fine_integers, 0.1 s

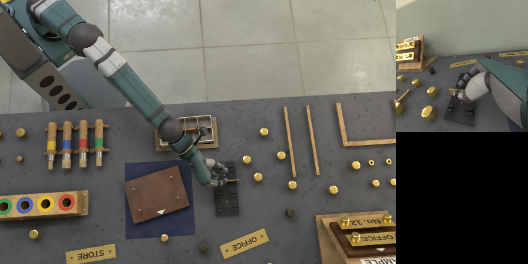R 137 -848 64, 57 -55 -61, -69 -72 -1, 6, tips 15 32 124, 15 62 125, 6 43 74. Base. Camera -50 -915 1207, 19 19 -96, 74 -67 1
13656,-84751,6396,23714,-9637,11740,598,1507,3184,12429,1527,6218,12539,624,4347,7416,0,0,0

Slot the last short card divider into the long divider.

13589,-84849,6289,23605,-9647,11815,577,1489,3215,12401,1541,6170,12553,595,4334,7332,2,0,-3
